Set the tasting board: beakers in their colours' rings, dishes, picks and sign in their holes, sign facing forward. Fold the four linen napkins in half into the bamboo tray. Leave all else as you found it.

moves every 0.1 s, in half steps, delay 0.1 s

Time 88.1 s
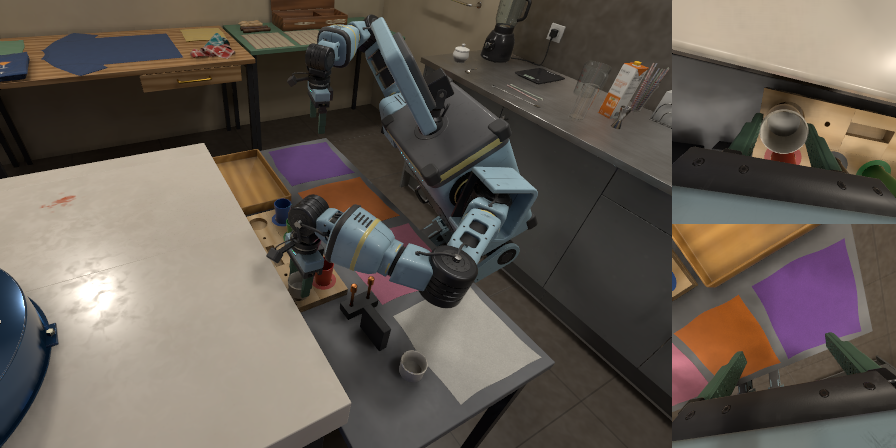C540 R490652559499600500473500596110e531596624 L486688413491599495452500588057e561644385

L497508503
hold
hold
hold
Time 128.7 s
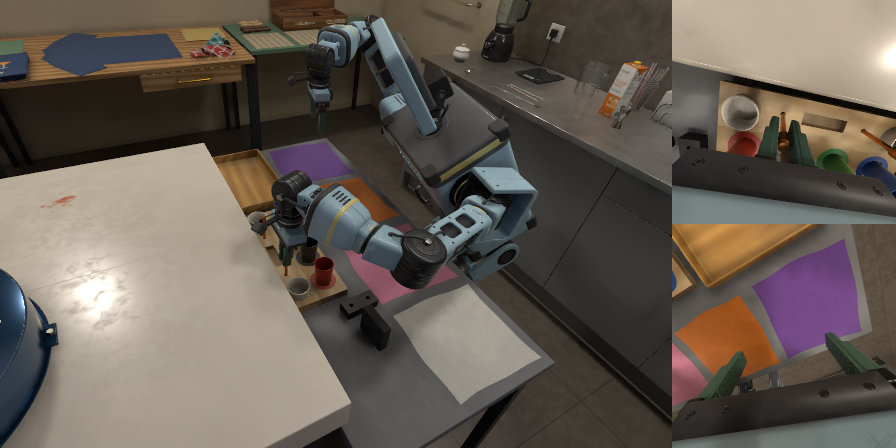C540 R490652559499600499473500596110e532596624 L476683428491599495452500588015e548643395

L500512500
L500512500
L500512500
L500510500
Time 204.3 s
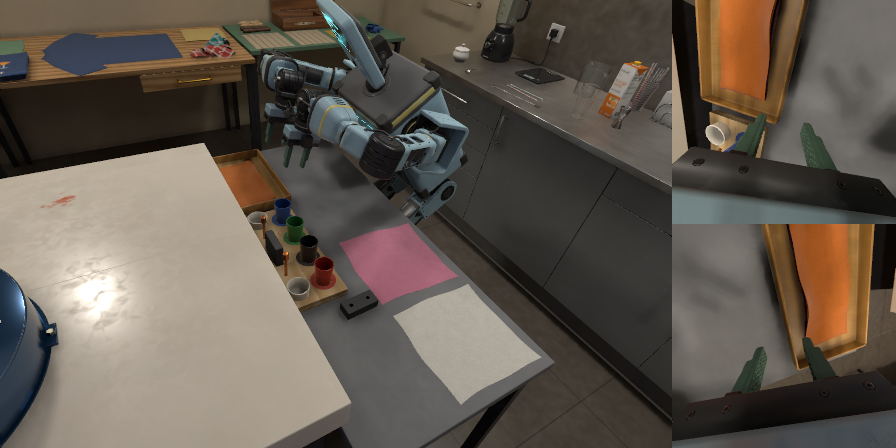C540 R454674561477596487415474454051e442633641 L473674526477597488585526546049e534629473

R528504485503500497500 L528504485503500497500
R537506481503500497500 L538506482502498495500
R546508476504500494500 L548508476504498494500
R556508474503500492500 L555508472506500493500
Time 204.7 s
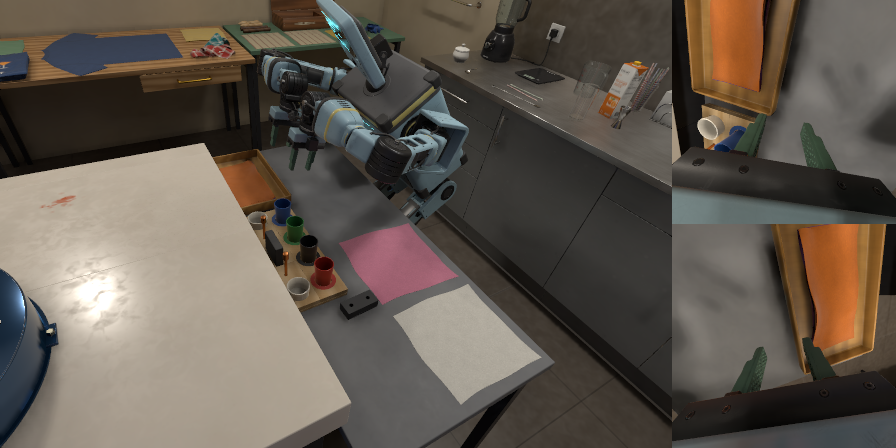C540 R460675558479597489415476453051e443632635 L479675523480597489585523547049e539630469

R566508467505500491500 L566510467505500491500
R572510465505500491500 L574510464504500489500e566508465
R575512463505500491500 L575510463504500489500e571508467
R576512465507500490500e524498436 L575510463504500489500e573512471
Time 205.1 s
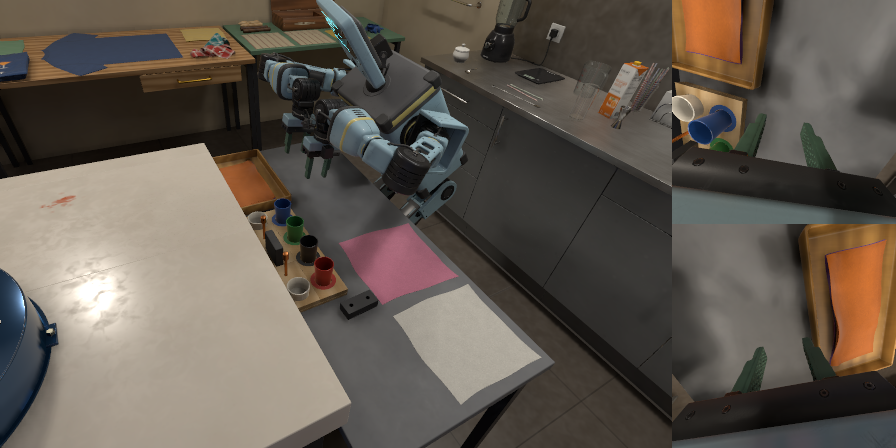C540 R474677551485599492413483453051e446632623 L494677516485599492586516548049e551633462

R572510465507500490500e526500437 L574512464506500489500
R568510466505500491500e525504444 L570510466507500490500
R563510469503500492500e524504452 L564510471505500491500
R557508471503500492500e526500455 L558508473503500492500
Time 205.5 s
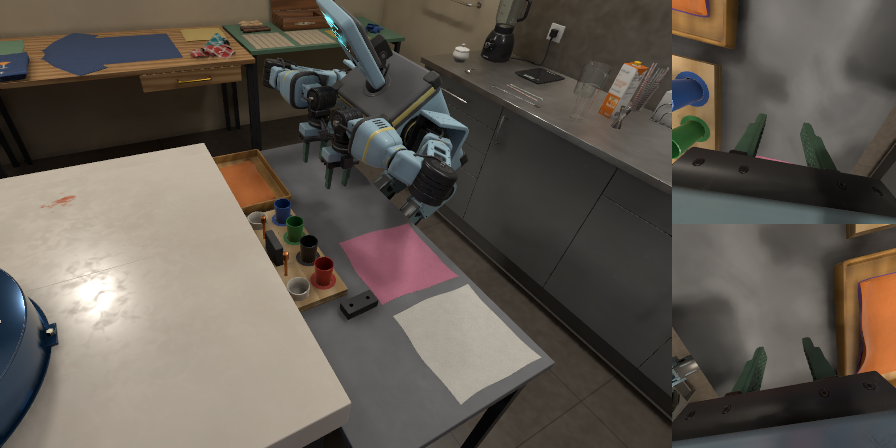C540 R490679544492600497413492452051e452632609 L510680508493600497587508548049e568636456

R551506477503498492500e524504461 L550506475503500492500
R544508480504500494500 L543506478
R534506482502500495500 L534504482502500495500
R529502487 L529504487502500495500
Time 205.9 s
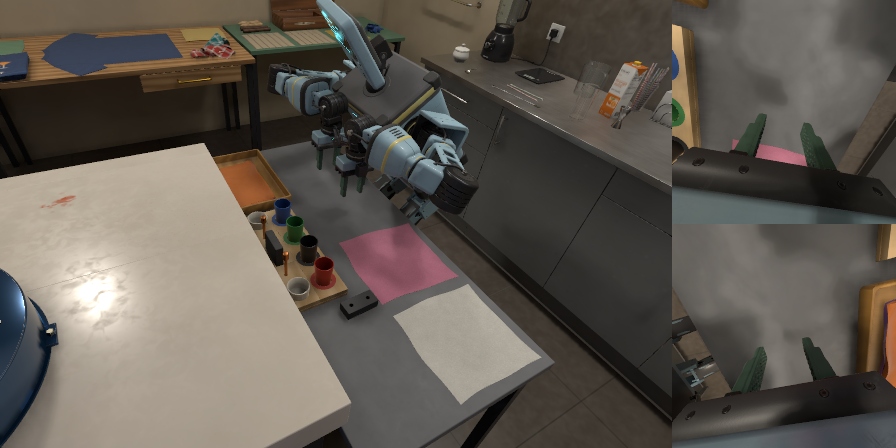C540 R502681538498600499412498452051e457633600 L521681503497600499588503548049e581640454

R522502490501500497500 L524504489
R514502491 L516502492501500497500
R507502497 L507500497
L502500499
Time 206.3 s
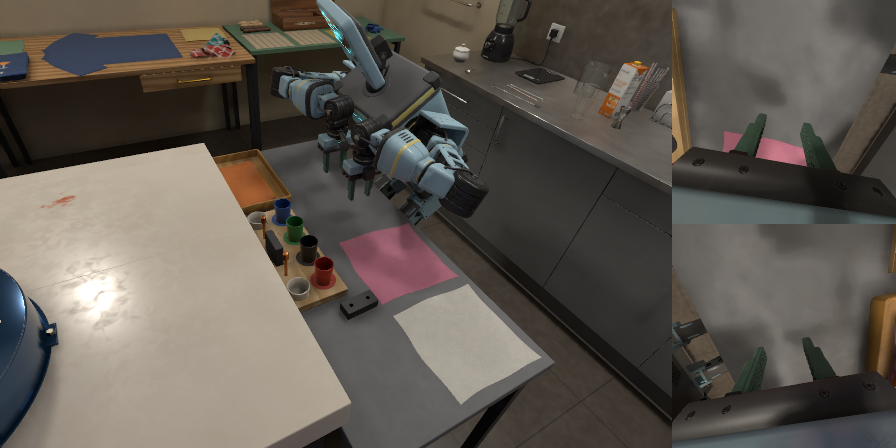C540 R507682536500600500412500452051e460634596 L527682500500600500588500548049e587641454

R500500500
hold
hold
B500502500
B500506500
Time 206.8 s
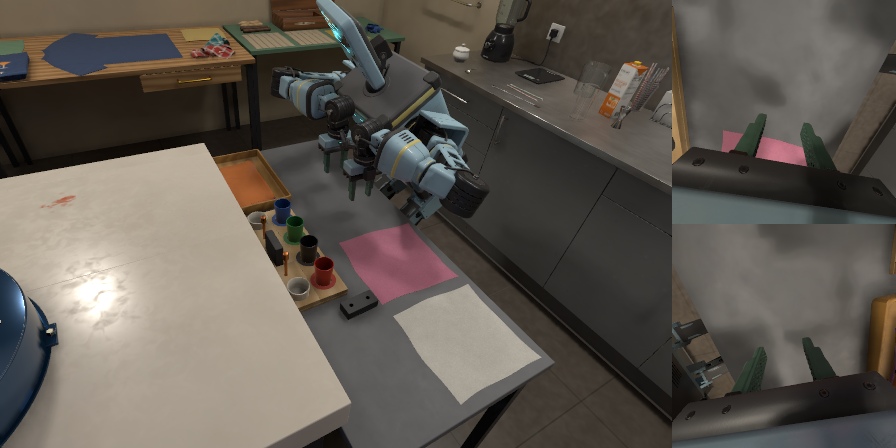C540 R507682536500600500412500452051e460634596 L527682500500600500588500548049e587641454

B500510500
B500514500
B500518500
B500522500
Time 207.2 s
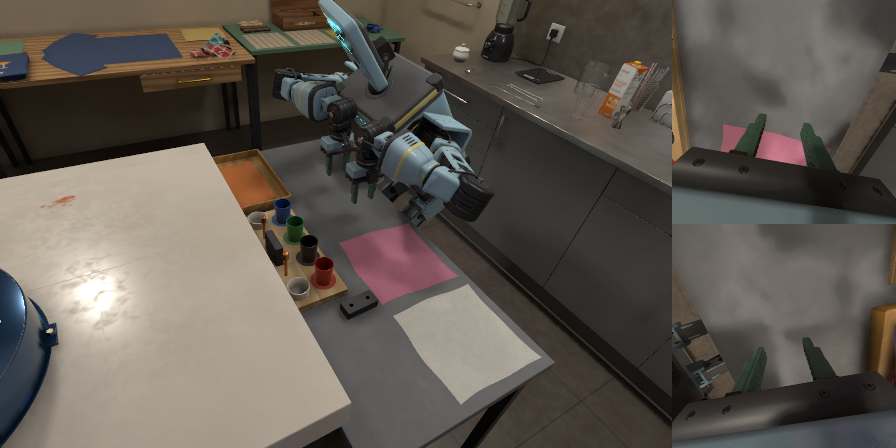C540 R509682531500600500412500452051e462634593 L529682496500600500588500548049e589641450

B500525500
B499528500
B499530499
B500532499
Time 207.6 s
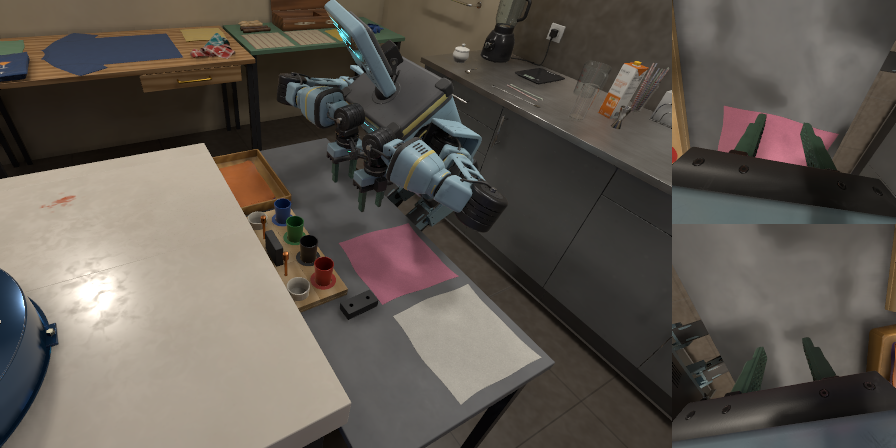C540 R515682521500600500412500452051e467634583 L535682486500600500588500548049e594641441

B500534500
B500536500
B500537500
B500538500
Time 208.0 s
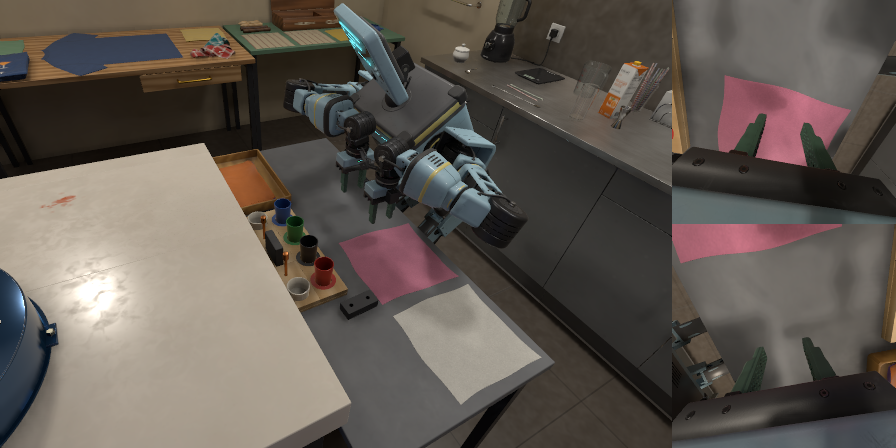C540 R522682508500600500412500452051e474634570 L542682472500600500588500548049e601641428

B499538500
B499537499
L500500500 B500536499
B500535500
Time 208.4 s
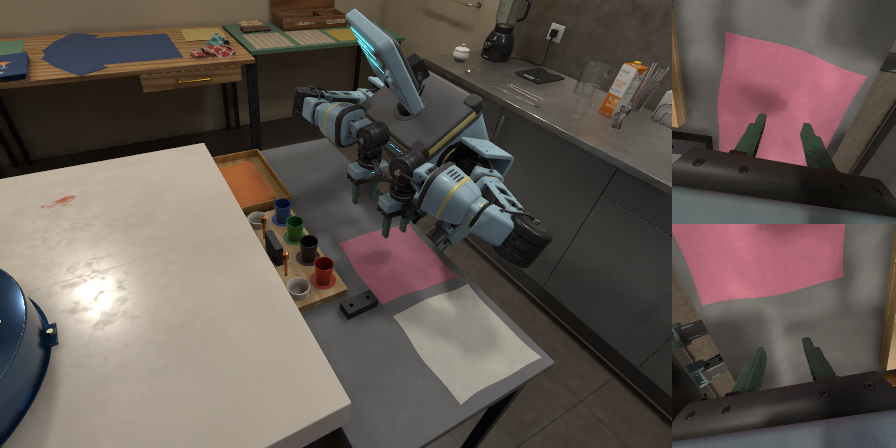C540 R530682493500600500412500452051e482634556 L550682458500600500588500548049e609641413

B500533500
B500531500
B500529500
B499526500
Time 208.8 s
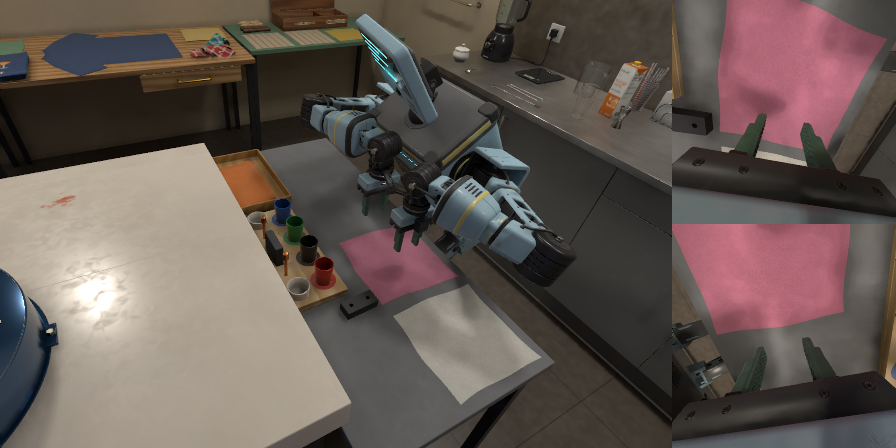C540 R537682481500600500412500452051e489634543 L557682445500600500588500548049e616641400

B499523500
B500519500
B500515500
B500512500
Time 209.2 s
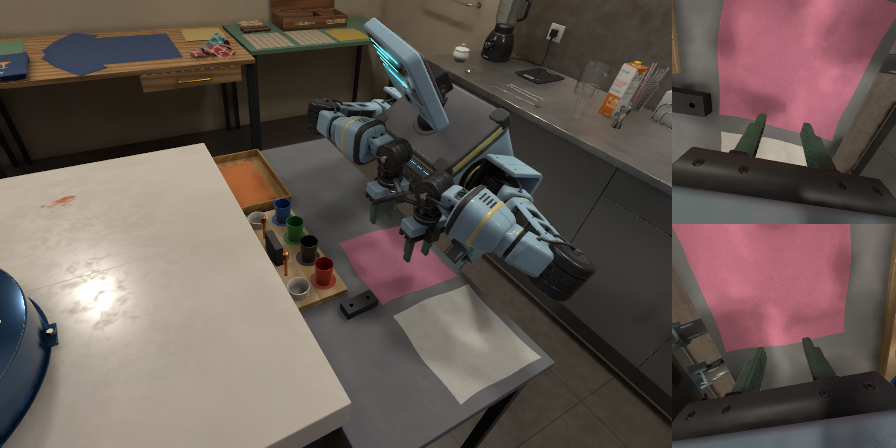C540 R542682472500600500412500452051e495634534 L562682436500600500588500548049e621641391

B500508499
hold
hold
hold
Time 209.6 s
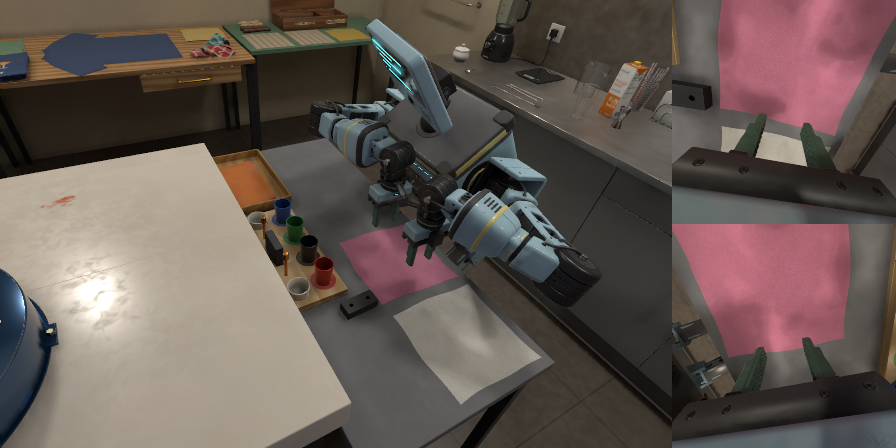C540 R543682470500600500412500452051e496634531 L563682434500600500588500548049e623641388

hold
hold
R501506502 L500506500
R502514504 L499514503
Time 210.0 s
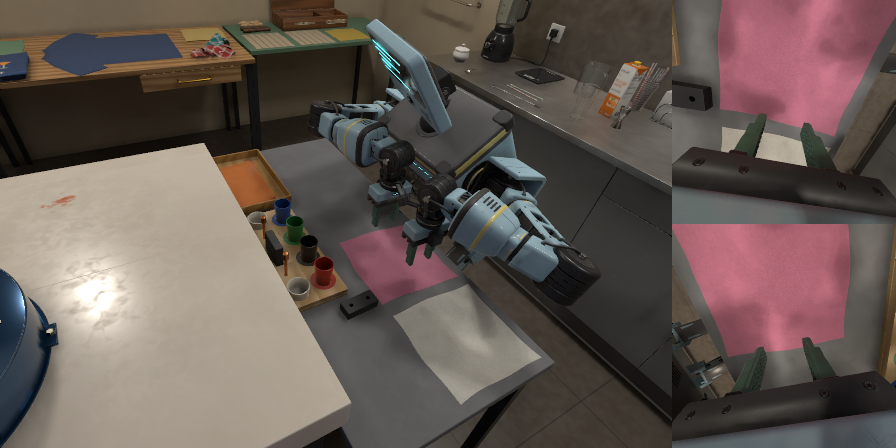C540 R543682470500600500412500452051e496634531 L563682434500600500588500548049e622641388

R502524504 L499524503
R503532505 L498530501
R503538505 L498536501
R503540505 L497542503
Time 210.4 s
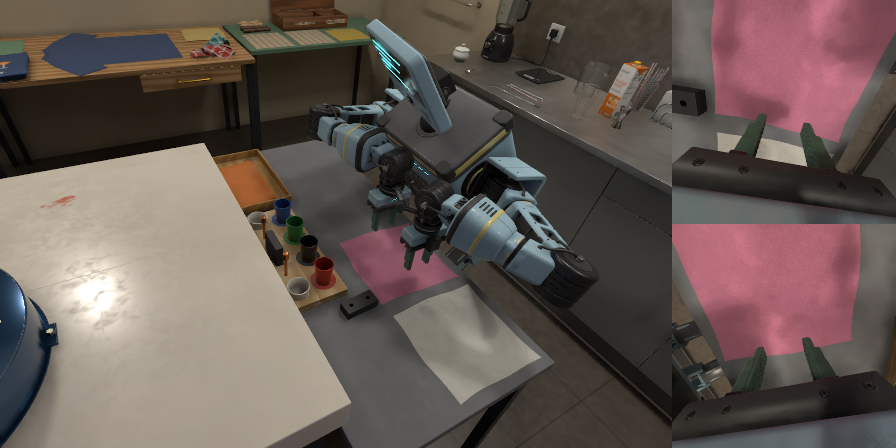C540 R544688471500600500412500452051e495637531 L562688434500600500588500548049e622643388

R502540504 L499542503
R501536502 L500536500
R500532500 L500530500
R502526499 L500526500
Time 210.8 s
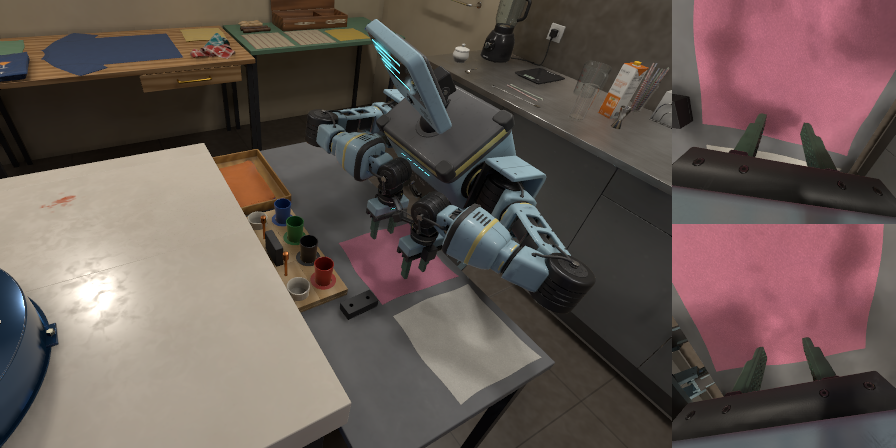C540 R544696472500600500412500452051e494642531 L562696435500600500588500548049e622647387

R500518500 L500520500
R500512500 L500512500
R500506500 L500506500
hold
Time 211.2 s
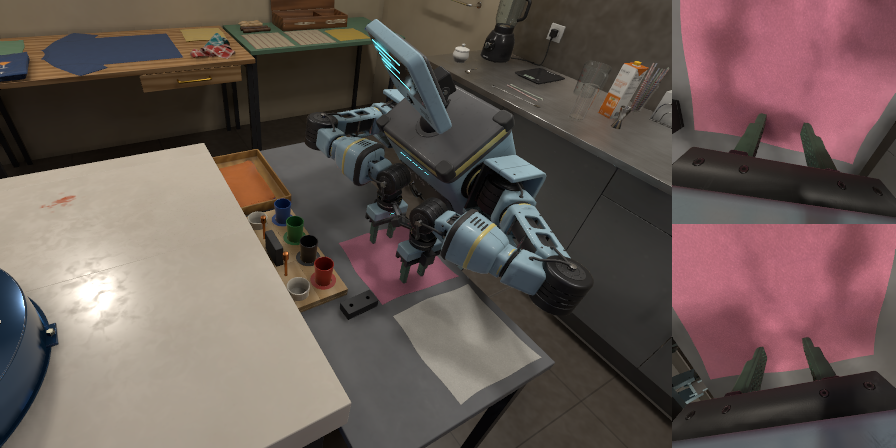C540 R544700472500600500412500452051e494644530 L562700435500600500588500548049e622649387

R500500500
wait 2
R500502500 L500502500
R500506500 L500504500
R500506500 L500506500
R500506500 L500506500
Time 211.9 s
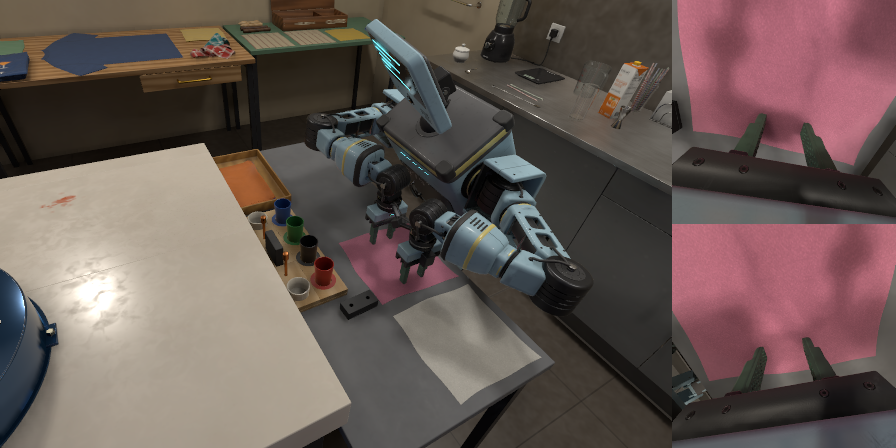C540 R544701472500600500412500452051e494645530 L562701435500600500588500548049e622649387

R500506500 L500504500
R500508500500500500492 L500504500500500500496
L500506500
L500506500500500500495
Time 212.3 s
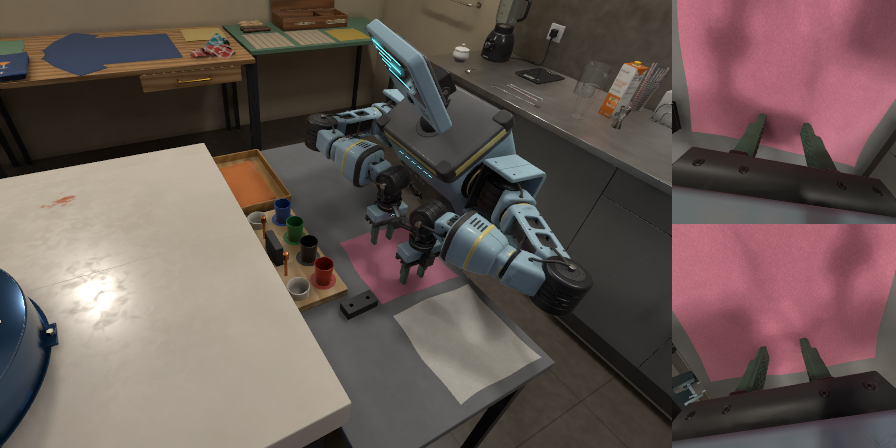C540 R544701472500600500412500452044e494645530 L562701435500600500588500548045e623649387

R497506499
R497506499500500500495 L500504500500500500494
hold
R500506500500500500494 L500506500500500500494
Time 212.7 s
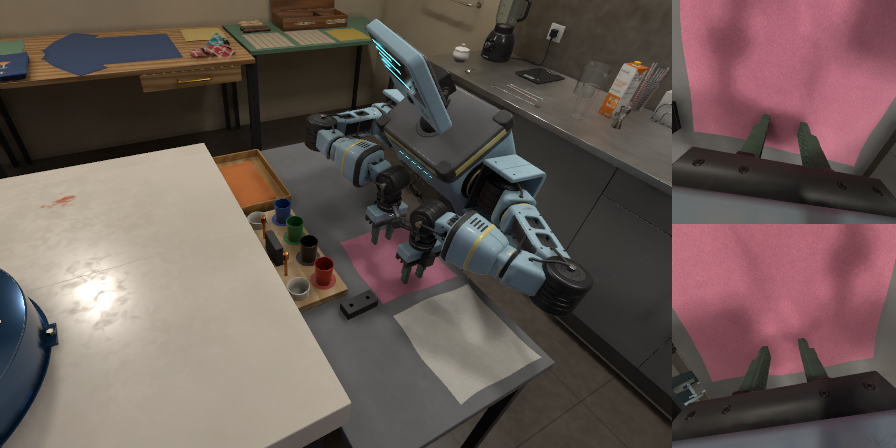C540 R544701472500600500412500452039e494645531 L562701435500600500588500548039e623649387

hold
R498506501500500500495 L499504498500500500494
hold
R497506499502500499493 L500506500500500500495
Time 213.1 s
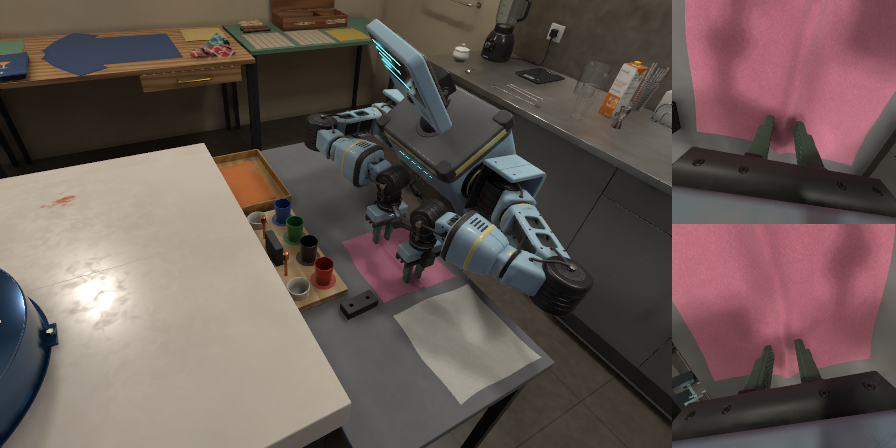C540 R544701472500600499412500452030e494645531 L562701435500600500588500548029e623649387

hold
R500506500501500502496 L499504498500500500494
hold
R501506502500498500493 L499506498500498500494
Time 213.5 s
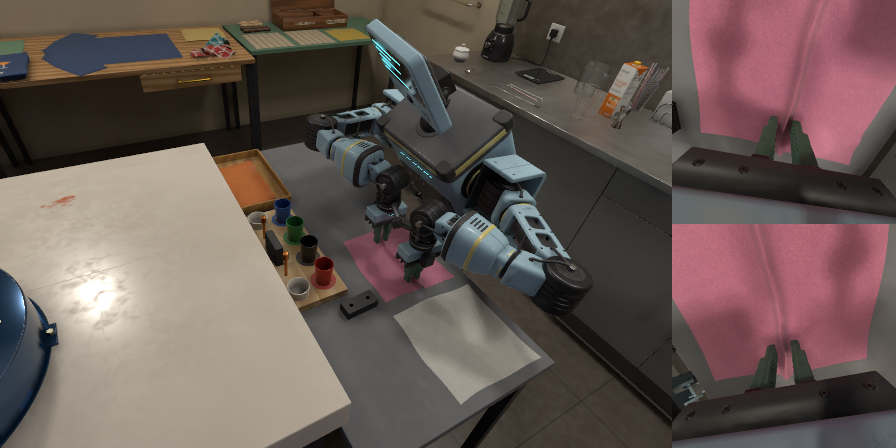C540 R544701472500600500412500452019e494645531 L562701435500600500588500548019e623649387

R500506500
R497506499502500499496 L500506500500500500495
hold
R500506500500500500497 L499504498499500498497
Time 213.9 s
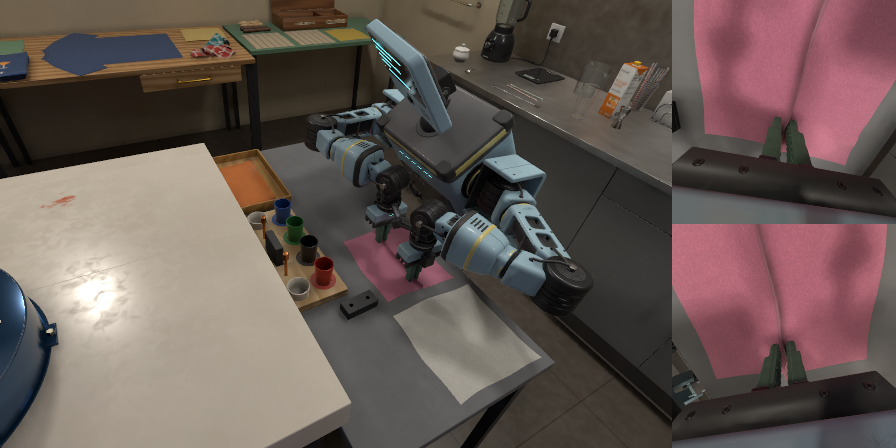C540 R544701472500600500412500452009e494646531 L562701435499600500588500548009e623649387

hold
R500506500500500500495 L499506498500500500495
hold
hold
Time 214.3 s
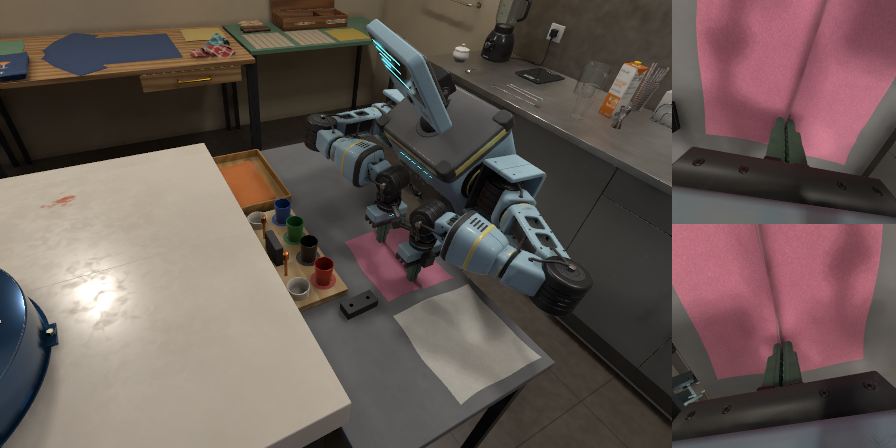C540 R544701472500600499412500452002e494646531 L562701435500600500588500548002e623649387

hold
L499504498
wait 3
R500500500 L499498498
R498492501 L500490500
R497480499 L500480500
R497470499 L501470502
R498462501 L501462502
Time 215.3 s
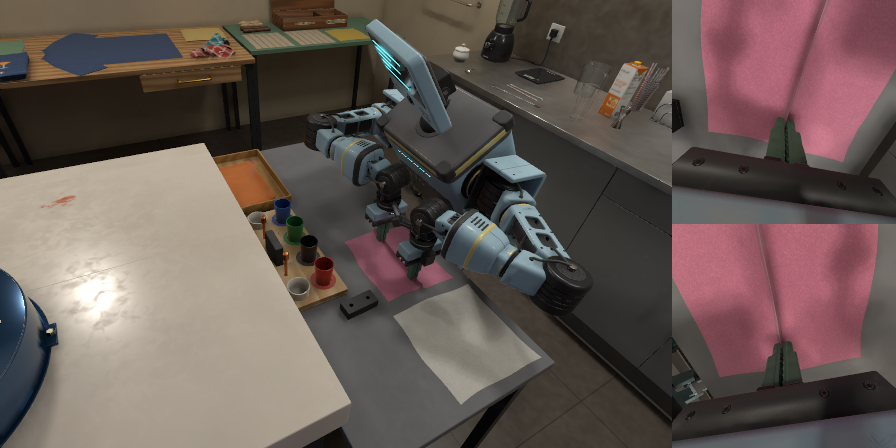C540 R544699471500600500412500452002e494645531 L562699435500600500588500548002e623649387

R497454499501500502500 L501454502
R497446499 L501446502
R499442498 L501442502
R497438499 L500438500
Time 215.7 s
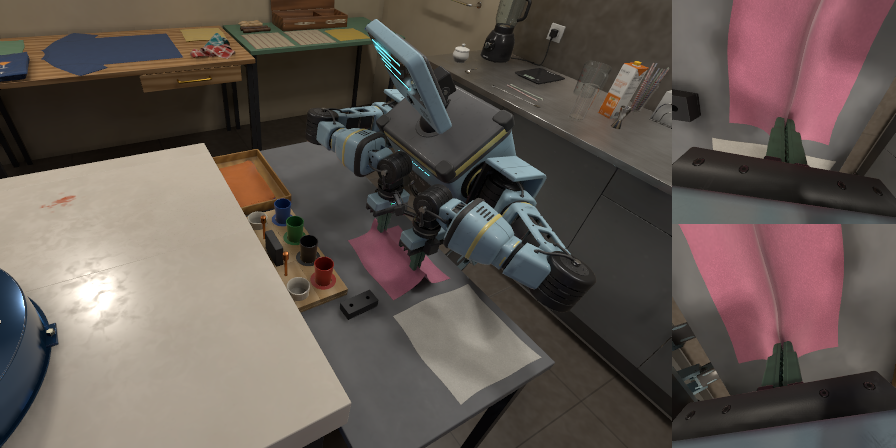C540 R543689471500600500412500452002e495639531 L562689435500600500588500548002e622645387

R497436499e510460502 L500434500e495470503
R498434501 L499434503e491466504
R495434504 L496436506
R483444516 L485444516
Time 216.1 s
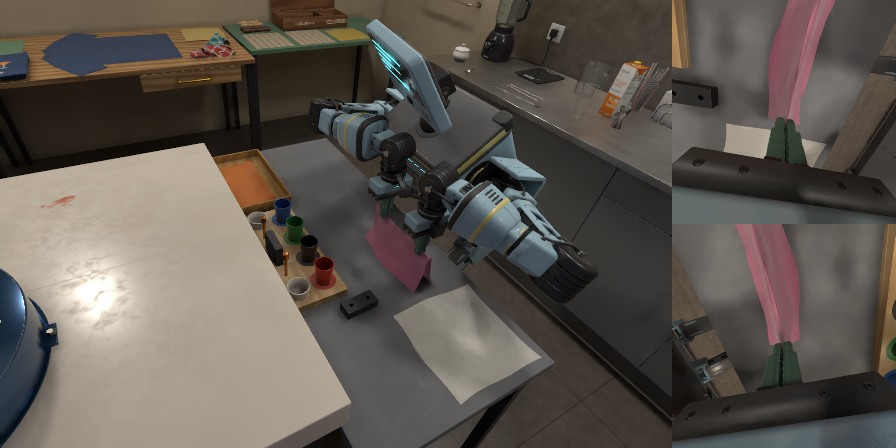C540 R543675471500600500412500452002e496631532 L562674436500600500588500548002e620639388

R472456530 L471456529500500500500
R463472539501500502500e476484544 L461472540
R457486546e477472555 L456488547499500503500
R455494550501500502500e474476563 L455494550
